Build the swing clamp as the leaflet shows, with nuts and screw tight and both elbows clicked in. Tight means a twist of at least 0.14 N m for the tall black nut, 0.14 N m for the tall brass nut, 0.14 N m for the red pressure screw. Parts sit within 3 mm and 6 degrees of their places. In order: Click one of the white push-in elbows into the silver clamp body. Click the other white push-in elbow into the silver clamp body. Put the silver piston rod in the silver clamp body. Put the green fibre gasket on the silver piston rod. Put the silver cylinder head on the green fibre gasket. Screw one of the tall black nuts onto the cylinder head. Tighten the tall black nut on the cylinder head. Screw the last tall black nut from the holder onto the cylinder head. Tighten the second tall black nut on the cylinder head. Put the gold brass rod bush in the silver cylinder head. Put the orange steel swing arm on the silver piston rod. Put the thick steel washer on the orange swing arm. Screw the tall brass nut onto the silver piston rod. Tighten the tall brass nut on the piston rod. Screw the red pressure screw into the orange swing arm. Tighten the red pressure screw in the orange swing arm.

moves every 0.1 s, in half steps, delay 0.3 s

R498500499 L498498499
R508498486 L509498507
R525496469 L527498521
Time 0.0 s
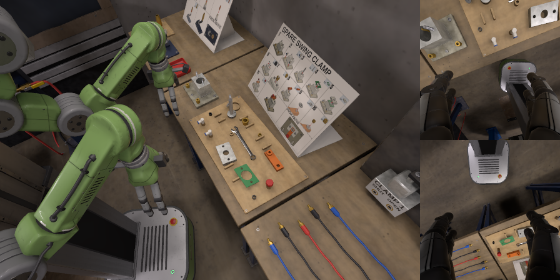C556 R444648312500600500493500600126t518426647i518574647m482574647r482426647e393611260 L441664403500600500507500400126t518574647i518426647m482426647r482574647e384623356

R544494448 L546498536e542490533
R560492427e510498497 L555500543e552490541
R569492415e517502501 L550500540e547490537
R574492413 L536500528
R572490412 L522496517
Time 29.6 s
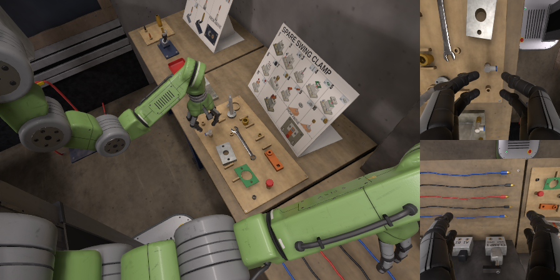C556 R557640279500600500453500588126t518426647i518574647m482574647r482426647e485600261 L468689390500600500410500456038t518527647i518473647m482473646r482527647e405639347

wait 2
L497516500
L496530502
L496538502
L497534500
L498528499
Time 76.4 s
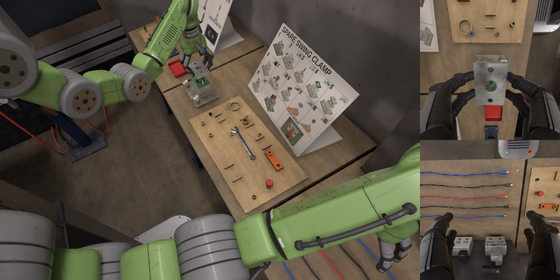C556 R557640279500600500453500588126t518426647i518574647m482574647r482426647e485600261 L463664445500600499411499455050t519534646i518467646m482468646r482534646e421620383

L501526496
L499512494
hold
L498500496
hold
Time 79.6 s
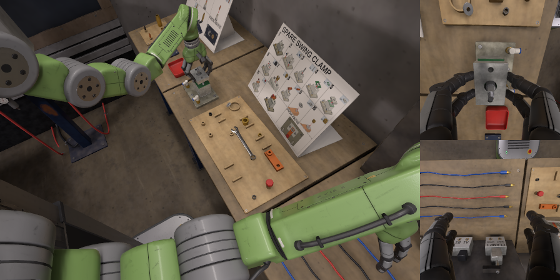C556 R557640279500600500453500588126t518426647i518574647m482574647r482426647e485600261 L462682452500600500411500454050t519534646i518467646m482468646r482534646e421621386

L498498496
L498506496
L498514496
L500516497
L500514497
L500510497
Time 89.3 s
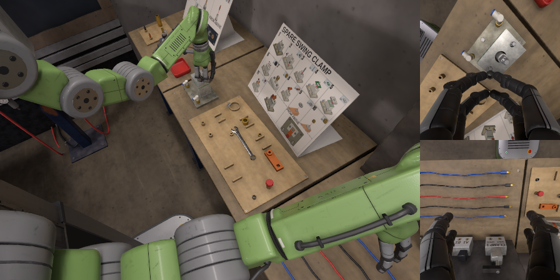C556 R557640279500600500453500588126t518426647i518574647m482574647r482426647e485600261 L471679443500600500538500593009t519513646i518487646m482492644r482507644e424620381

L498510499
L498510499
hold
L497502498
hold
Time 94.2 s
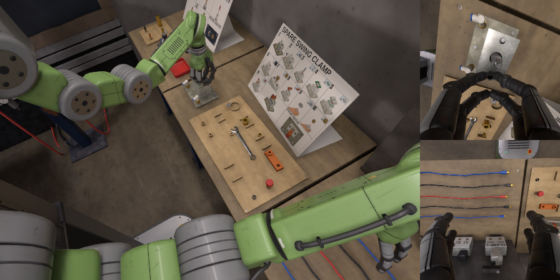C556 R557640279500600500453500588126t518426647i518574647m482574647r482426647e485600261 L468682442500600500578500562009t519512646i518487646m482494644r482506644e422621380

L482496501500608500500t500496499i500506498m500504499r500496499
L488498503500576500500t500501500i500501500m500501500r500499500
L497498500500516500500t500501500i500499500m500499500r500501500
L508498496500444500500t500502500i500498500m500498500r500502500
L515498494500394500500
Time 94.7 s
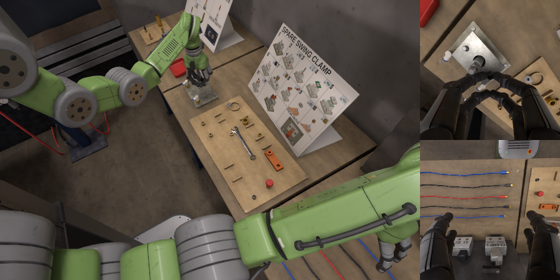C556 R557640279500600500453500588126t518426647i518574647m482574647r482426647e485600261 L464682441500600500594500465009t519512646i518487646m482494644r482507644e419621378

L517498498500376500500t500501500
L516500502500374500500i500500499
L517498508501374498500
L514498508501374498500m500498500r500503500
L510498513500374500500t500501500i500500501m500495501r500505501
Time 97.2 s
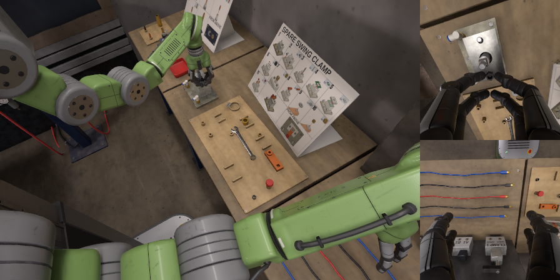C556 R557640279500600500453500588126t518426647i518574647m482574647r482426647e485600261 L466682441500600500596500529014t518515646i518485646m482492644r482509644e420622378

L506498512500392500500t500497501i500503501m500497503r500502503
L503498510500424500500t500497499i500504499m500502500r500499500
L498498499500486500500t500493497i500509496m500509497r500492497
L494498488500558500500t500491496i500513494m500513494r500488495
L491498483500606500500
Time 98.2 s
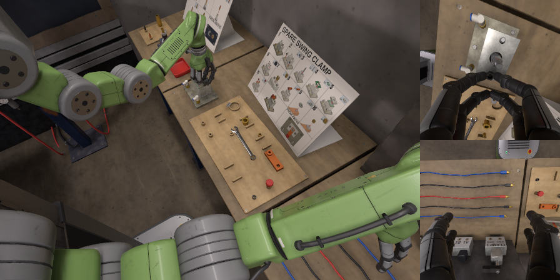C556 R557640279500600500453500588126t518426647i518574647m482574647r482426647e485600261 L468683442500600500578500562009t518512646i518487645m482495643r482506643e422621380

L482498501500608500500t500495498i500507497m500504498r500496498
L488498503500576500500t500501500i500501500m500500499r500500499
L493498502500542500500i500499500m500499500r500501500
Lt500501500i500498500m500498500r500501500
L498498499500504500500t500502500i500498500m500498500r500502500
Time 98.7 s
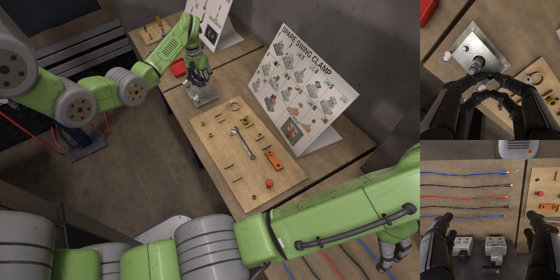C556 R557640279500600500453500588126t518426647i518574647m482574647r482426647e485600261 L463683441500600500594500465010t518513646i518487646m482495644r482507644e419622378

L500498497
hold
L501498496500472500500
L509498495500426500500t500499500
L517498495500390500500t500499500m500496501r500503501
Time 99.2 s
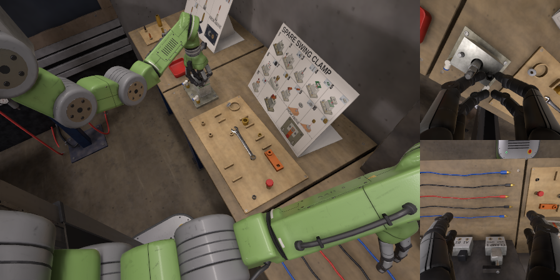C556 R557640279500600500453500588126t518426647i518574647m482574647r482426647e485600261 L463682441500600500589500454016t518516646i518484646m482492644r482510644e419621378

L518498499500376500500t500501500m500494502r500504502
L516498502500374500500m500494502r500505502
L515498507500374500500m500496501
L513498510500374500500
L510498513500374500500m500498500r500502500
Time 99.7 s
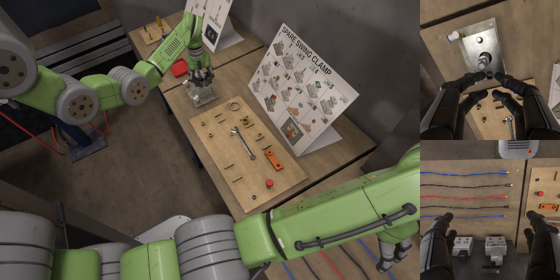C556 R557640279500600500453500588126t518426647i518574647m482574647r482426647e485600261 L467682441500600500596500529016t518516646i518484646m482488645r482513645e420622379

L506498512500392500500t500496500i500504500m500503500r500497500
L503498510500424500500
L498498499500486500500t500499500i500502500m500501500r500499500
L496498489500558500500t500497498i500507497m500505498r500495498
L491498483501606498500t500493497i500513495m500510496r500490496
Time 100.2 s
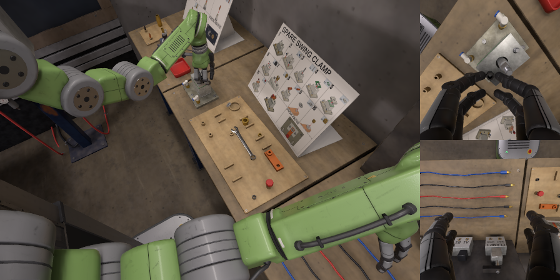C556 R557640279500600500453500588126t518426647i518574647m482574647r482426647e485600261 L470683444500600500520500598013t518514647i518485647m482487646r482513646e424620382

L486498482501624498500t500491496i500514494m500512495r500488495
L483498486501626498500t500491497i500514494m500510496r500491496
L482498491502626501500t500491497r500493497
L479498494502626501500
L480498497500626500500
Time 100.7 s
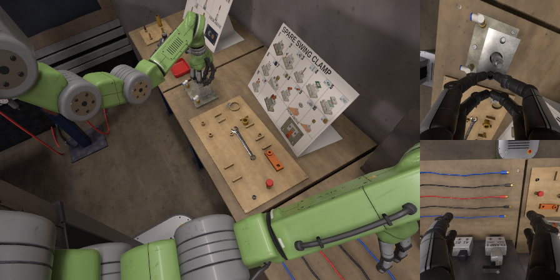C556 R557640279500600500453500588126t518426647i518574647m482574647r482426647e485600261 L468683442500600500578500562009t518513646i518488646m482494643r482506643e422622380

L483498502500608500500t500496499i500507498m500503499r500496499
L488498503500576500500t500501500i500501500m500501500r500499500
L497498500500516500500i500499500m500499500r500501500
L508498496500442500500t500502500i500499500m500498500r500502500
L517498495500394500500i500498499
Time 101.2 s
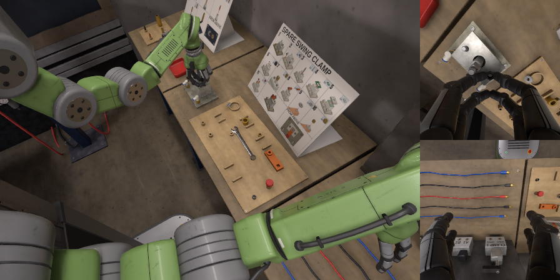C556 R557640279500600500453500588126t518426647i518574647m482574647r482426647e485600261 L464683441500600500594500465009t518512646i518487646m482494644r482507644e419621378

L517498498500376500500
L517498501500374500500
L516498505500374500500
L513498510500374500500m500497500r500502500
L510498513500374500500t500501500i500499501m500495502r500505502
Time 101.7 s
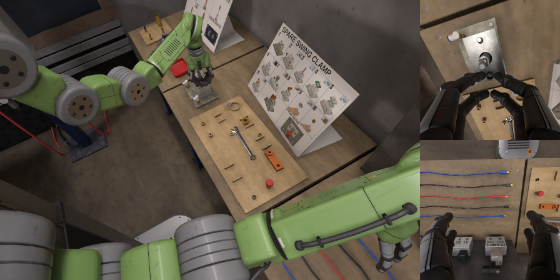C556 R557640279500600500453500588126t518426647i518574647m482574647r482426647e485600261 L467683441500600500592500539014t518515646i518485646m482492644r482509644e421622379

L507498513500392500500t500497500i500502501m500497503r500503503
L503498510500426500500t500501500i500503501
L497498500500484500500t500499500i500501500m500499501r500501501
L494498488501556498500t500496499i500505498m500505498r500495498
L491498483501606498500t500492497i500510495m500510495r500490495
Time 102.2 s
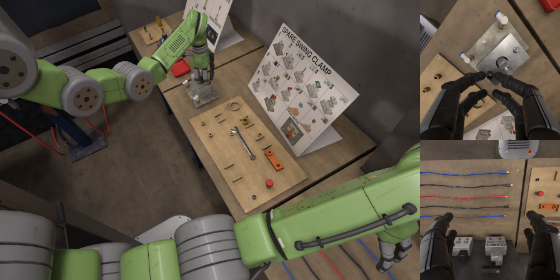C556 R557640279500600500453500588126t518426647i518574647m482574647r482426647e485600261 L470683444500600500525500597013t518514646i518485646m482488646r482513646e423620382

L486498482500626500500t500491497i500512495m500511495r500488495
L484498485500626500500t500491496i500513495m500509496r500491496
L481498488500626500500
L479498494500626500500t500490496i500513495m500509497r500492497
L478498498500626500500i500513495
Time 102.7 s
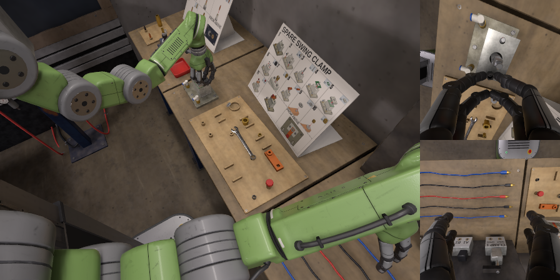C556 R557640279500600500453500588126t518426647i518574647m482574647r482426647e485600261 L468683441500600500585500553009t518512646i518487646m482494644r482506644e421622379

L482498501500608500500t500495498i500507497m500504498r500496498
L488498503500576500500t500501500i500501500m500500499r500500499
L497498500500514500500t500501500i500499500m500499500r500501500
L508498496500442500500t500502500i500498500m500498500r500501500
L517498495500394500500t500502500m500498500r500502500
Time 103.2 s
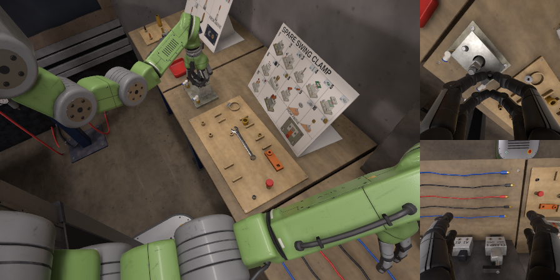C556 R557640279500600500453500588126t518426647i518574647m482574647r482426647e485600261 L464683441500600500594500465009t519512646i518487646m482494644r482507644e419621378

L518498499500376500500r500501500
L516498502500374500500
L516498505500374500500t500499500
L514498508500374500500t500499500m500497501r500503501
L510498513500374500500t500501500m500495501r500505501
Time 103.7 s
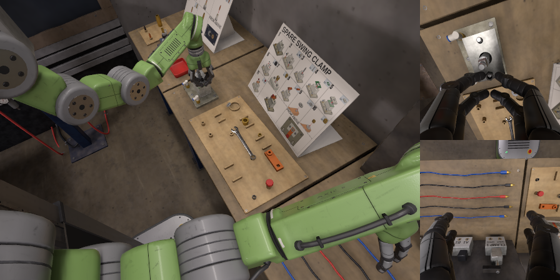C556 R557640279500600500453500588126t518426647i518574647m482574647r482426647e485600261 L467683441500600500596500529015t519515646i518484646m482492644r482509644e420621379

L506498512500392500500t500497500i500504500m500497502r500503502
L501498508500426500500t500501501m500499502r500501502
L498498499500486500500t500499500i500501500m500500501r500500501
L495498491500556500500t500495498i500506498m500506498r500494498
L491498483503606500500t500492496i500510495m500510495r500489495
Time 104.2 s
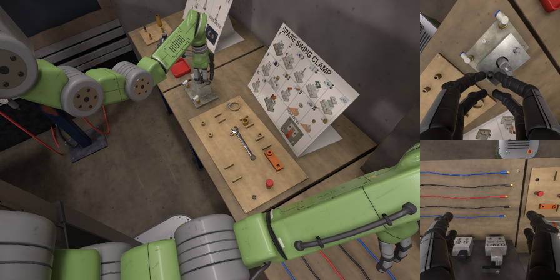C556 R557640279500600500453500588126t518426647i518574647m482574647r482426647e485600261 L470683444500600500525500597013t519514646i518486646m482488646r482512646e423621382

L486498482501624498500t500492497i500512495m500510495
L484498485500626500500i500512494m500508496r500492496
L482498491500626500500t500492497i500511495m500506497r500494497
L479496494500626500500t500491497i500513495m500508497r500492497
L480496497500626500500
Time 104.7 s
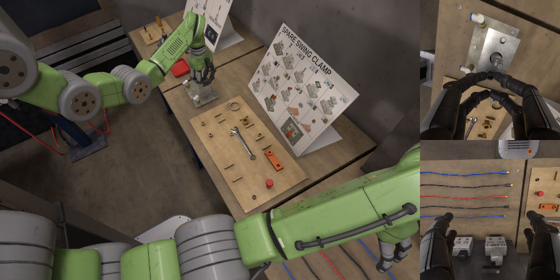C556 R557640279500600500453500588126t518426647i518574647m482574647r482426647e485600261 L468683442500600500578500562009t519513646i518488645m482494643r482506644e422622380

L483496502500608500500t500496499i500507498m500504499r500496499
L488498503500576500500t500501500i500500499m500500499r500500499
L496498499501516498500i500499500m500499500r500501500
L508498496502444501500t500502499i500499499m500498499r500502499
L517498495500394500500m500499500r500501500
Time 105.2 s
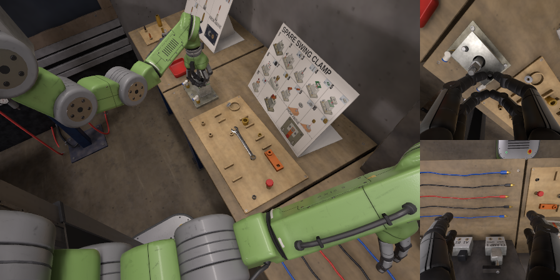C556 R557640279500600500453500588126t518426647i518574647m482574647r482426647e485600261 L464683441500600499594500465010t519513646i518487646m482494644r482506644e419621378

L520498498500376500500
L517500501500374500500
L515498507500372500500
L513498510500374500500
L510498513500374500500
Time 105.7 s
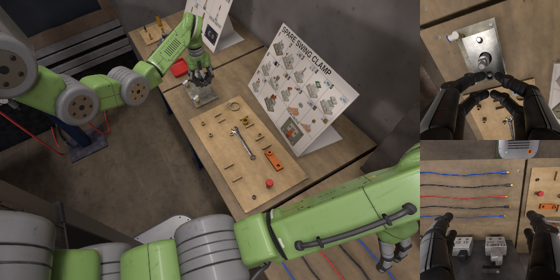C556 R557640279500600500453500588126t518426647i518574647m482574647r482426647e485600261 L467683441500600500596500528014t519515645i518485645m482492644r482508644e420622378

L506498512500392500500t500498501i500502501m500497503r500504503
L503498510500424500500
L500498500500484500500t500497501i500497501
L496498489501558498500t500498499i500503499m500502499r500497499
L489498481501608498500t500495497i500510496m500508496r500491496
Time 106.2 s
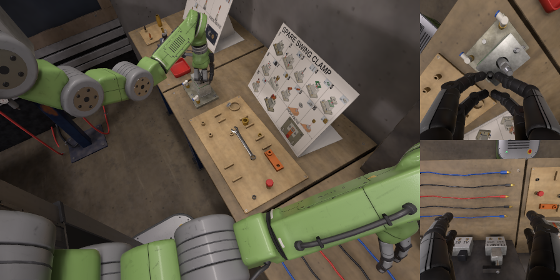C556 R557640279500600500453500588126t518426647i518574647m482574647r482426647e485600261 L470683444500600500525500597013t519515646i518485646m482490645r482510645e423621382

L486498482500624500500t500492496i500514495m500512494r500487494
L484498485500626500500i500511495
L483498489500626500500t500491496i500511495m500509496r500491496
L481496492500626500500i500511496
L480496497500626500500t499492497
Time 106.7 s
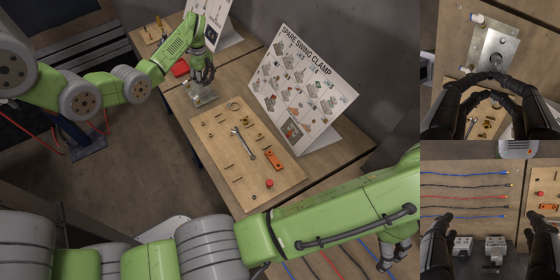C556 R557640279500600500453500588126t518426647i518574647m482574647r482426647e485600261 L468683442500600500578500562009t519512645i518488645m482494644r482506644e422621380

L482498501500608500500t500496498i500506498m500505498r500495498
L486498502501576498500t500501500i500501500m500500501r500500501
L492496501501542498500t500501500i500499500m500499500r500501500
Lt500502500i500498500m500498500r500502500
Lr500501499
